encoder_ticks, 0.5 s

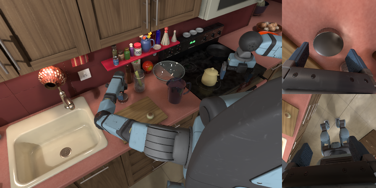R joints 107 16 -80 107 -70 99 -86, 432 16 501, 0 0 -100, 0 -100 0, 94. L joints 36 52 -30 63 58 -86 93, 617 659 64, 0 0 -100, 99 13 0, 94. Torso joints 474. Camera -252 268 1036, 66 18 -72, 23 -97 -3
3269,2226,1135,3260,1255,3170,1068,94,2457,2636,1702,2760,2705,1069,3104,94,474

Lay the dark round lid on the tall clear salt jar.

3269,2226,1135,3260,1255,3170,1068,94,2445,2613,1698,2720,2692,1106,3088,94,474
